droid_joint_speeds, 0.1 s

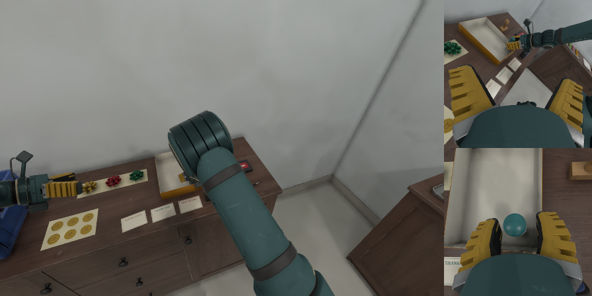R joints -30 63 -38 100 147 18 41, 685 -100 68, 66 11 -75, 16 -99 0, 50. L joints 17 31 -8 99 59 69 74, 578 227 273, 28 -89 -37, -81 -43 41, 87. Torso joints 109. Camera 90 -29 715, 72 -26 -65, -34 -94 0

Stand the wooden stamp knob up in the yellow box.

[-0.08, -0.22, -0.01, 0.15, -0.07, -0.07, -0.01, 0.44, 0.00, -0.01, 0.00, 0.01, 0.00, 0.00, 0.00, 0.00, 0.000]
